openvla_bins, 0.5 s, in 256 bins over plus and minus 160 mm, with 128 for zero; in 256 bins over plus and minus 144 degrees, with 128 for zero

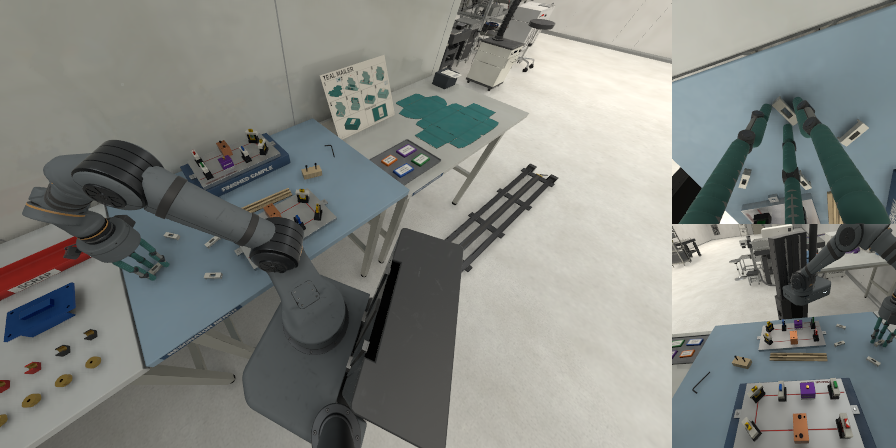R -562 137 695, 0 58 81, -90 -36 25, 41. Base. Camera 665, 0 -58 -81

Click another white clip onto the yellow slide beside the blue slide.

128 128 128 128 128 128 33 128 128 128
